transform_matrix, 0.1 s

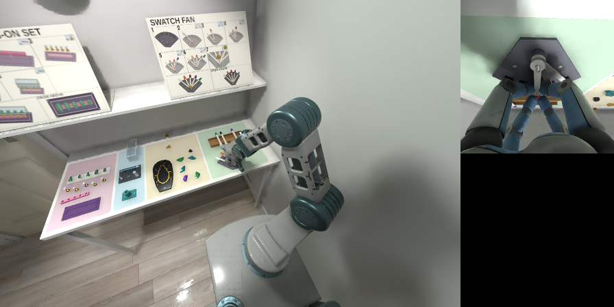R 560 -31 38, 61 5 -79, 50 75 43, 14, tips 0 -18 157, 18 0 157, 0 14 155, -12 0 155. Base. Camera 13 140 727, 61 -19 -77, -30 -95 0
matrix: -0.611 0.504 0.610 0.560 0.663 0.747 0.046 -0.031 -0.432 0.433 -0.791 0.038; gripper: 0.014; thumb: 0.000 -0.018 0.157; index: 0.018 0.000 0.157; middle: 0.000 0.014 0.155; ring: -0.012 0.000 0.155
base: 0.000 0.000 0.000

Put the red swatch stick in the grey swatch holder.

matrix: -0.611 0.504 0.610 0.560 0.663 0.747 0.046 -0.031 -0.432 0.432 -0.791 0.037; gripper: 0.013; middle: 0.000 0.015 0.155
